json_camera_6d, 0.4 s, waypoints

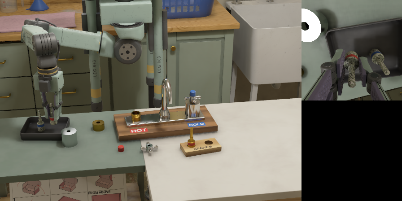R -332 43 1665, 1 90 44, -98 -8 18, 22. Camera 838, -2 -90 -44
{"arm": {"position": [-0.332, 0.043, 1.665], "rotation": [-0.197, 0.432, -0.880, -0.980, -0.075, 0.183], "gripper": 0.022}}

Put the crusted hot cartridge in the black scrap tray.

{"arm": {"position": [-0.331, 0.073, 1.679], "rotation": [-0.197, 0.431, -0.881, -0.980, -0.074, 0.183], "gripper": 0.011}}
